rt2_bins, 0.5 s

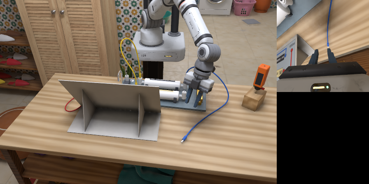R 720 218 952, 20 -21 -96, 53 84 -8, 30. Base. Camera 1548 103 1597, -80 -11 -58, -11 99 -3

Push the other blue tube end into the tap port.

0 173 120 87 108 73 139 185 128 128 128
